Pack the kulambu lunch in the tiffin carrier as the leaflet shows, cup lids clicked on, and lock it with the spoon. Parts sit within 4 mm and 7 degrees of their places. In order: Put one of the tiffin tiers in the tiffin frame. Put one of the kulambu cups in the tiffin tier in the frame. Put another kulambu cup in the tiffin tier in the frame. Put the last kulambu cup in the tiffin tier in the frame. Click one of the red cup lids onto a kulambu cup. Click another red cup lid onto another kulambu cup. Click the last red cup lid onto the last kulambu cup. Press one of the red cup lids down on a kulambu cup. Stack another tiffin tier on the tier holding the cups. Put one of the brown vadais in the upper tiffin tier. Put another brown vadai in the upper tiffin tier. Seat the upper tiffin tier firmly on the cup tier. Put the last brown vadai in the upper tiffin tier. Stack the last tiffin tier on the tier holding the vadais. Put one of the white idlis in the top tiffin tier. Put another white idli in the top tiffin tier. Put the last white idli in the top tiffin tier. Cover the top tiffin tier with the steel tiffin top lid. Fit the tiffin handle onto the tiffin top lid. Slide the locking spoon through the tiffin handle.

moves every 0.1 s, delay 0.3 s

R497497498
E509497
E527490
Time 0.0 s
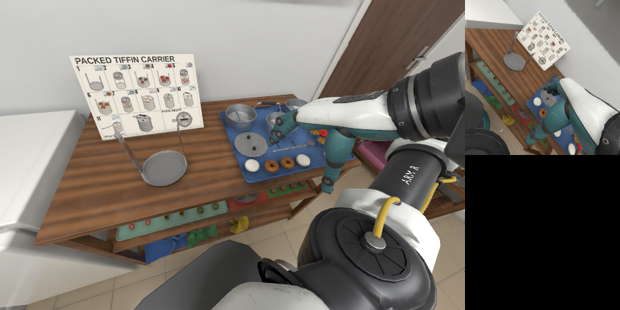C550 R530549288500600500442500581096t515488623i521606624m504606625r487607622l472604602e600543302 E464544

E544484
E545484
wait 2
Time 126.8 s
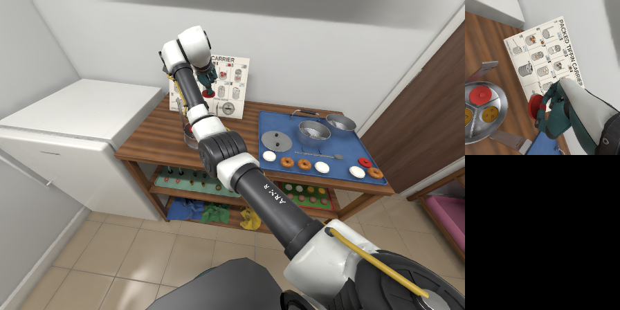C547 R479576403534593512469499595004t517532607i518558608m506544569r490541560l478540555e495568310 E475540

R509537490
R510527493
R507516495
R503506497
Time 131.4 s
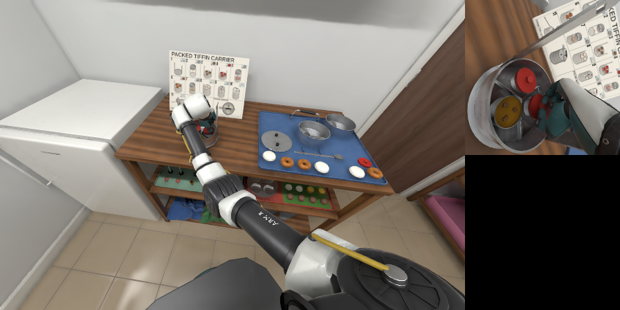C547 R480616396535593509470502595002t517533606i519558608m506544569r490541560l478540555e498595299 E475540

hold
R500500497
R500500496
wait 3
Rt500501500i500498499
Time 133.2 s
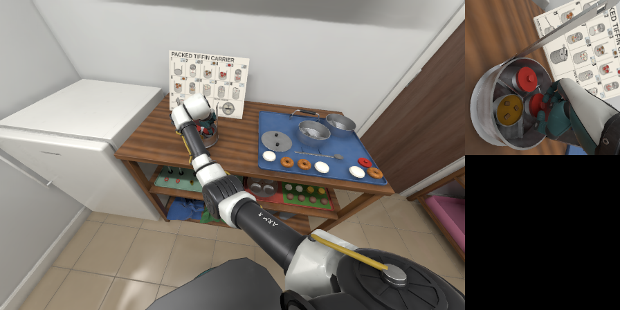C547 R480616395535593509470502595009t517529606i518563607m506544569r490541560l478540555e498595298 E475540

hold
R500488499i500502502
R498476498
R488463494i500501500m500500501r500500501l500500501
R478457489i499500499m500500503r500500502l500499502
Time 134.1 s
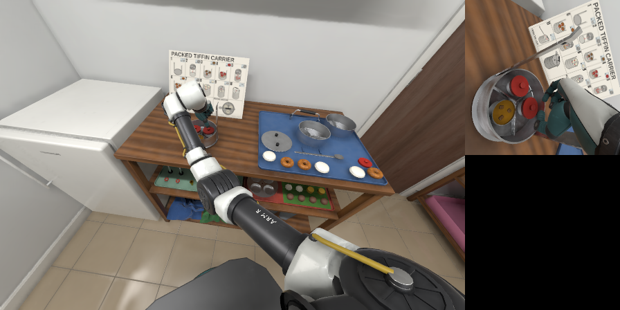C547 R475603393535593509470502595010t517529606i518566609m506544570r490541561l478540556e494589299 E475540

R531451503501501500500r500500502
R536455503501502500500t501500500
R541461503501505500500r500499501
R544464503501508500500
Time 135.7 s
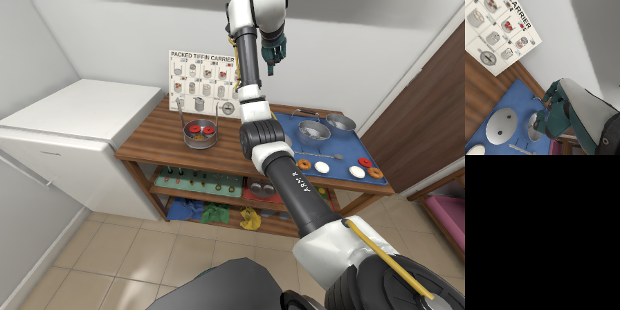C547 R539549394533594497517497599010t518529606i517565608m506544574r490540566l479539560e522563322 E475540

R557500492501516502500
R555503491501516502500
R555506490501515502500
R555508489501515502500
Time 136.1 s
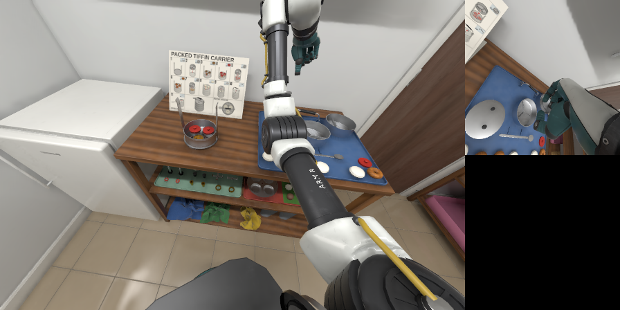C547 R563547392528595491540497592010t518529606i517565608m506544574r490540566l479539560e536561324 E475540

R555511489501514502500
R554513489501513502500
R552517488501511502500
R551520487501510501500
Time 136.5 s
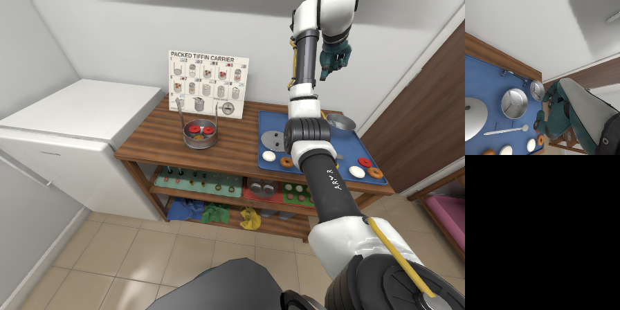C547 R587550388522597486560497580010t518529606i517565608m506544574r490540566l479539560e551562323 E475540

R549523487501507501500
R548526487501504501500
R545531488
R541534489500501500500
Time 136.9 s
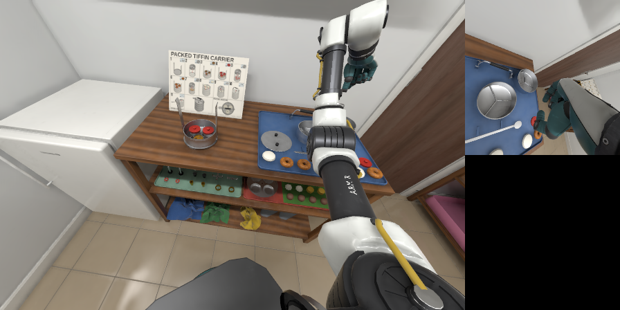C547 R609558384517597484572499569010t518529606i517565608m506544574r490540566l479539560e566565319 E475540

R537538490500501501500
R533542491
R528547493
R522548496
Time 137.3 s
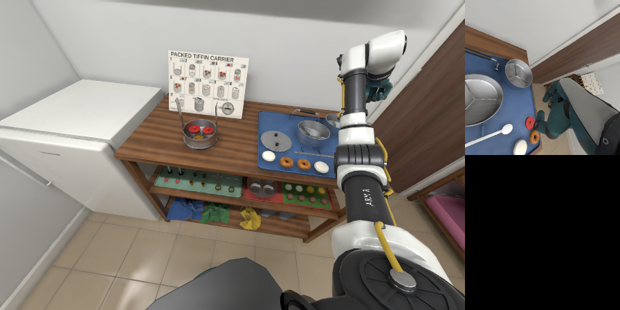C547 R628572379515597483575499566010t518529606i517565608m506544574r490540566l479539560e584571309 E475540

R514548499
R508544501
R503537502
R500526502501500500500
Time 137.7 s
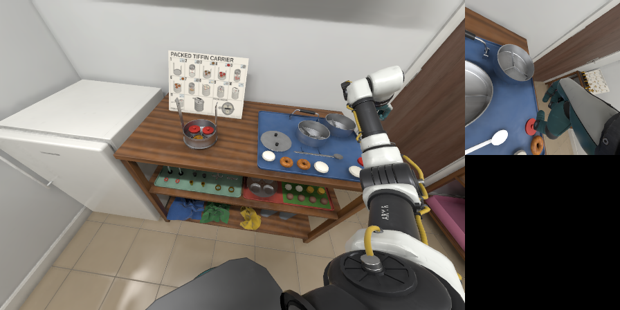C547 R639589377514598483576500565010t518529606i517565608m506544574r490540566l479539560e598575295 E475540

R499513500
hold
hold
hold
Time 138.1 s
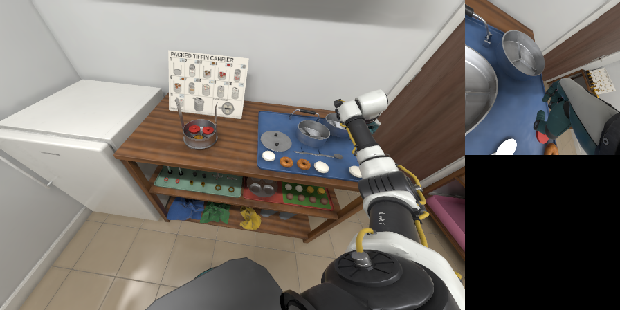C547 R643608378514598484576500565010t518529606i517565608m506544574r490540566l479539560e598579293 E475540

hold
R499498498 B501503495
B504510480
B507518463
B509523454
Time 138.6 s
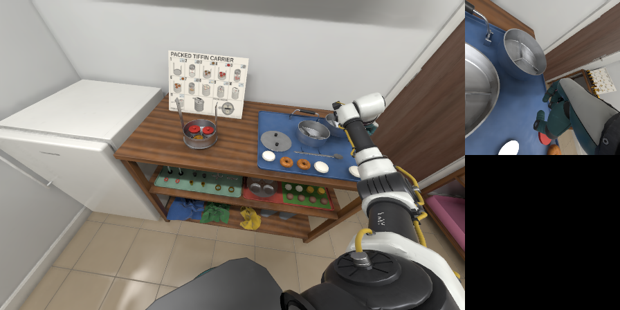C547 R643609379514598484576500565010t518529606i517565608m506544574r490540566l479539560e598580293 E475540

B509522456
B506515469
hold
hold
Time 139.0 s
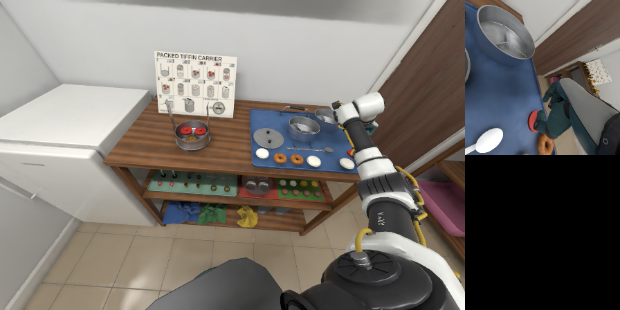C547 R642609379514598484576500565010t518529606i517565608m506544574r490540566l479539560e597580293 E475540

hold
hold
hold
hold
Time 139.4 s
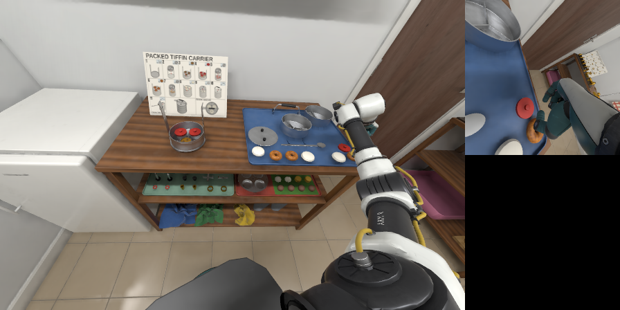C547 R643610379514598484576500565010t518529606i517565608m506544574r490540566l479539560e598580293 E475540

hold
hold
hold
hold
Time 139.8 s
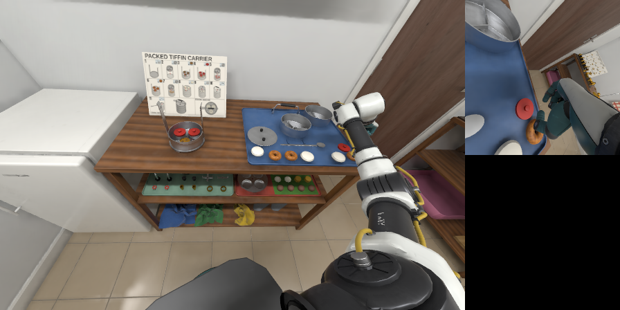C547 R642609379514598484576500565010t518529606i517565608m506544574r490540566l479539560e598580293 E475540

hold
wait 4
R499498497
hold
hold
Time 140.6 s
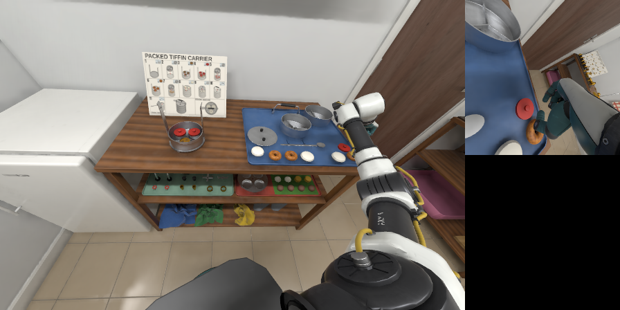C547 R642609379514598484576500565010t518529606i517565608m506544574r490540566l479539560e597580293 E475540

hold
R499507498
R499517498
R499521498
R499519498
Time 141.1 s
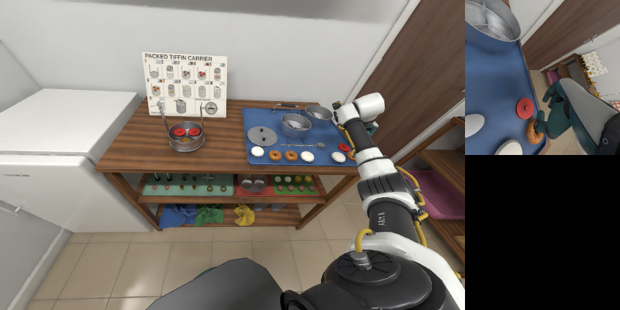C547 R642609379514598484576500565010t518529606i517565608m506544574r490540566l479539560e598580293 E475540

R499516498
R499513498
R499509498
R499506498
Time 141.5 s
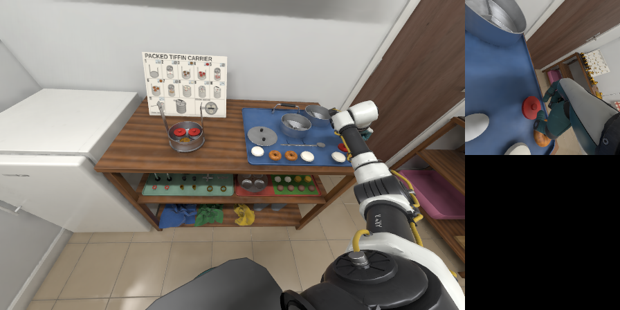C547 R642618379514598484576500565010t518529606i517565608m506544574r490540566l479539560e597583292 E475540

R499502498
hold
hold
Rt500505500i501495500
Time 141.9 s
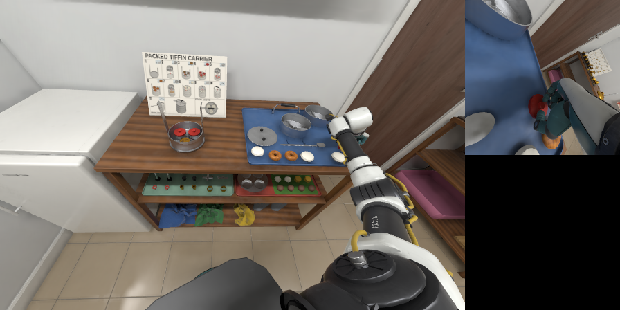C547 R642623379514598484576500565010t518529606i517565608m506544574r490540566l479539560e596585292 E475540

hold
hold
Rt500498500i500495500
Rt500497500
Rt500498500i499500500
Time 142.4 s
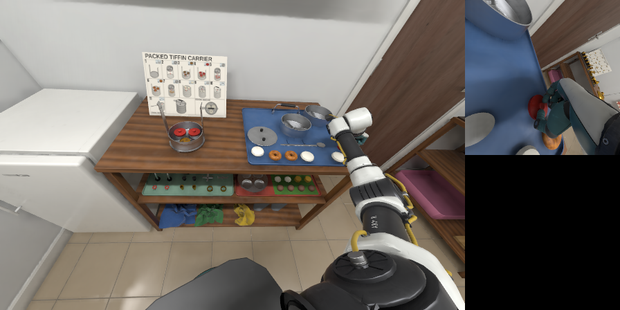C547 R642623379514598484576500565006t518532606i518562607m506544574r490540566l479539560e596585292 E475540

Rt500502499i500500499m500500499r500500499l500500499
Rm500500497r500500497l500500497
Ri500499500
Ri500498500m500500497r500500497
Rm500500497r500501498l501501498
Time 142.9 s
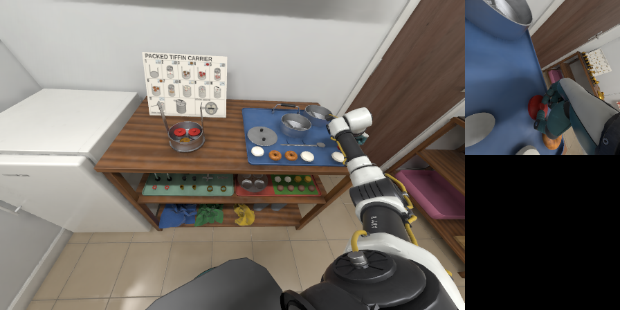C547 R642623379514598484576500565006t518530606i518559607m506544574r490540566l478539560e596585292 E475540

Rt500501500r500501498
Rm500500498
R499492498
R499483499
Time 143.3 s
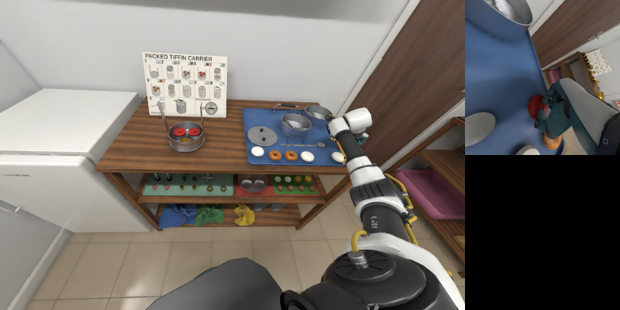C547 R642623379514598484576500565004t518532606i518559607m506544570r490540562l478539556e596585292 E475540

R491477504
R475479513
R459483515501498500500
R449484509501495499500
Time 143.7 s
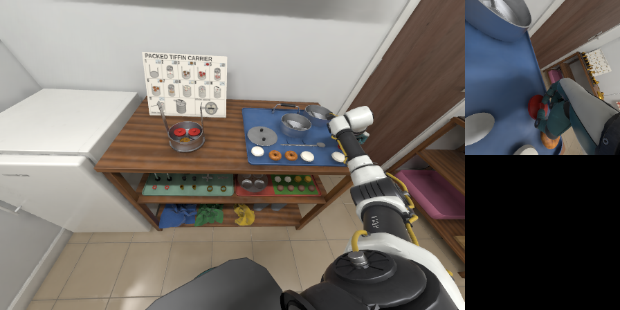C547 R642621379514598484576500566004t518532606i518559607m506544568r490541561l479540555e596584292 E475540

R448484499501491499500
R447485494502486499500
R448485492502483499500
R450486492501481500500
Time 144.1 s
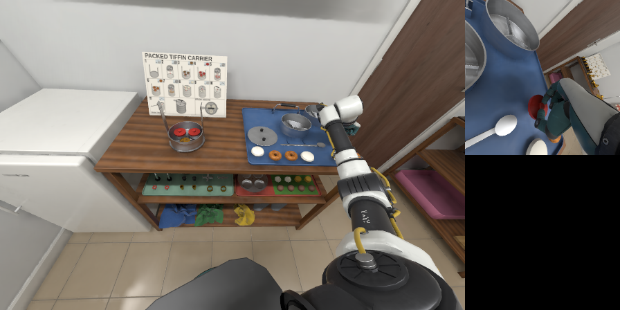C547 R630614384514598485574499567004t518532606i518559607m506544568r490541561l479540555e589587297 E475540

R454488493501481500500
R456489493502481500500
R458489493502480501500
R460489493502480501500t500502499i500497499
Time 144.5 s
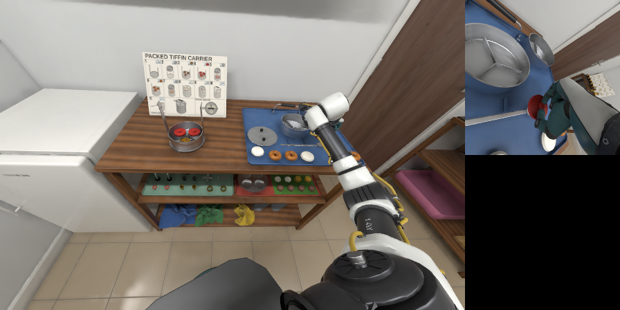C547 R606608383520598492556495583004t518532606i518559607m506544568r490541561l479540555e594589291 E475540

R461489493502481501500
R462489493501481501500
R462489494501480501500
R462489494502480500500
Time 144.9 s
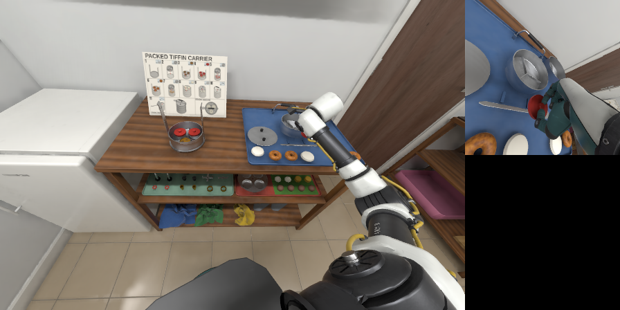C547 R588604381521598501531493595004t518532606i518559607m506544568r490541561l479540555e599587286 E475540

R463490494502481501500
R462490494501481501500
R462489494501481501500
R462490494501481501500
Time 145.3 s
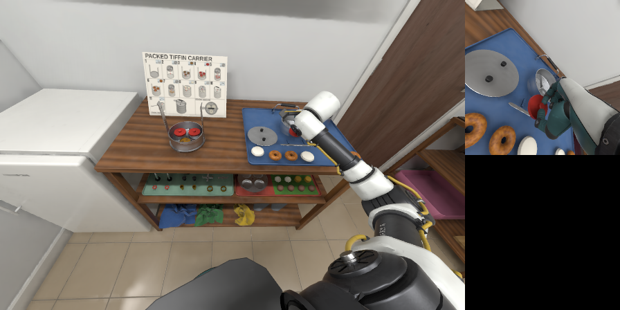C547 R573600379520598509503490599003t518533606i518559608m506544568r490541561l479540555e601585285 E475540

R462490494500481501500
R460489495500481500500
R458489495500480500500
R458490495500481500500
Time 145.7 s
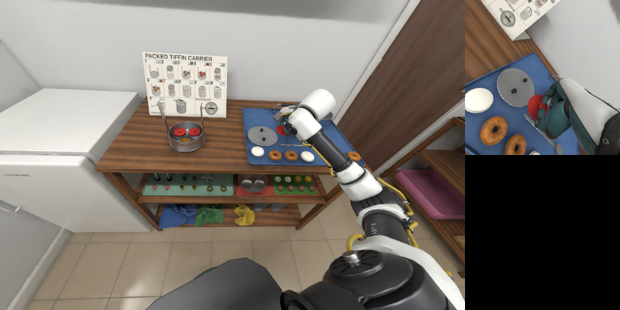C547 R557597377515598515476489596003t518533606i518559608m506544568r490541561l479540555e596590288 E475540

R457489494500481500500
R455489495500481500500
R453489495499481500500
R450489495499481499500
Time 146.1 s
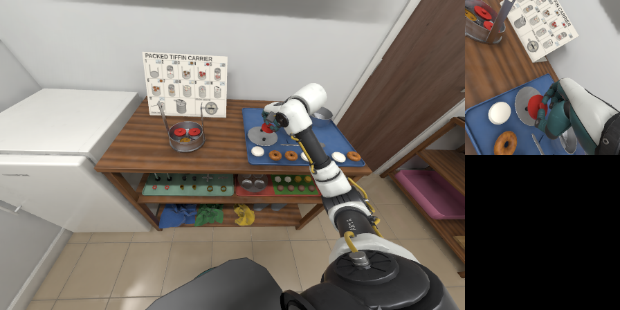C547 R540593376510598519450489586003t518533606i518559608m506544568r490541561l479540555e581600295 E475540

R447489495499481498500
R446489496499482498500
R445490496499483498500
R445492496500484497500
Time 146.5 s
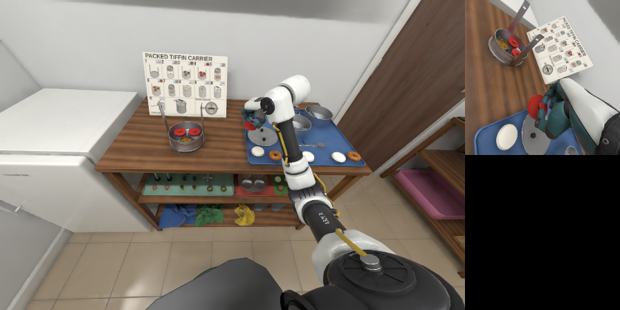C547 R520589374506598520428490569003t518533606i518559608m506544568r490541561l479540555e557604303 E475540

R445494497500485497500
R444495498500485497500
R444498500500486498500
R444503500500487498500
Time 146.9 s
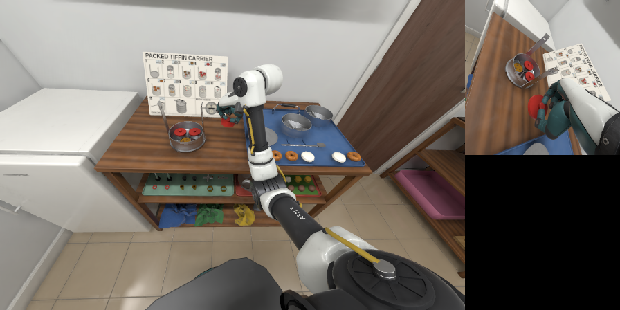C547 R498586373504598520413494548003t518533606i518559608m506544568r490541561l479540555e528601307 E475540

R446510501500488498500
R450518503501489498500
R458526504501490499500
R469533504501492499500
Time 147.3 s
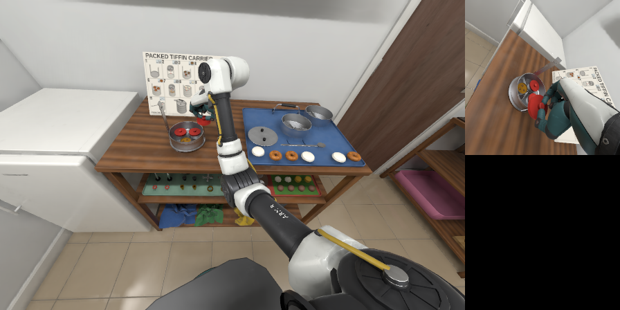C547 R474586374503598520404497529003t518533606i518559608m506544568r490541561l479540555e507594305 E475540

R482533503501494500500
R492529502
R498519501
R500507500
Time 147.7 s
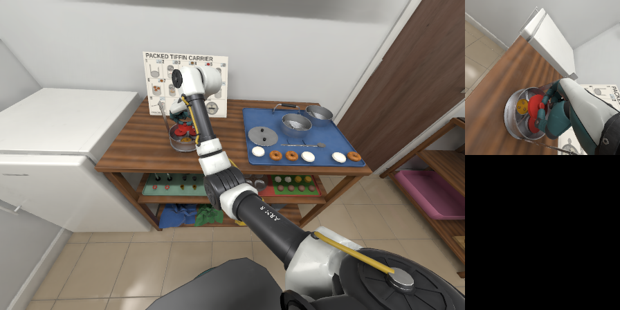C547 R457597376503598521401500515003t518533606i518559608m506544568r490541561l479540555e499591302 E475540

hold
hold
hold
hold
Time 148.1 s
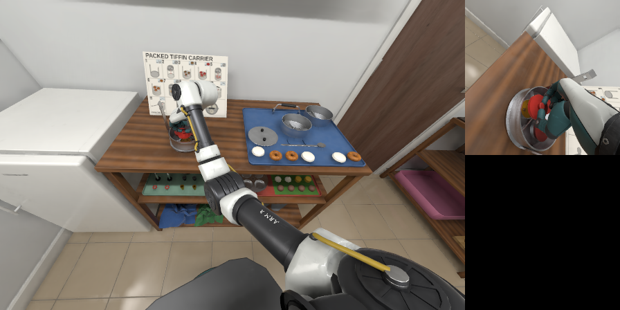C547 R454606377502598521401500512003t518533606i518559608m506544568r490541561l479540555e499594300 E475540

hold
hold
hold
R500498499
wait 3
R499505500499500498500
R498512501499500497500
R498515501
R499514499
R500511499
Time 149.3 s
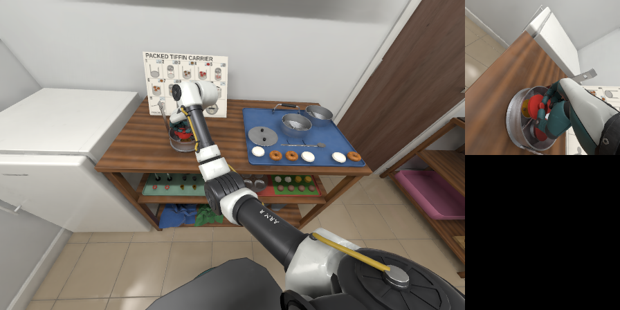C547 R454607377503598521401500512003t518533606i518559608m506544568r490541561l479540555e499594300 E475540

R500508499
R500506499
R499505498
R499502498
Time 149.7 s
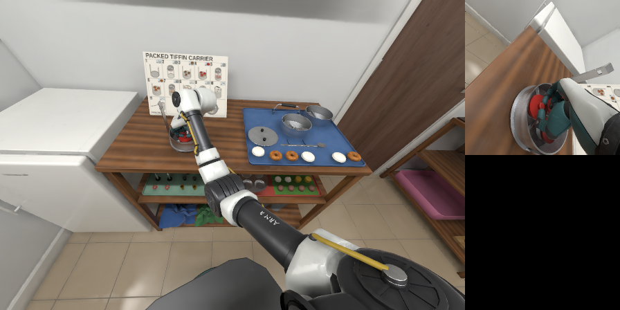C547 R454613378505598520401502512003t518533606i518559608m506544568r490541561l479540555e499595299 E475540

hold
hold
R500500499
R500503499
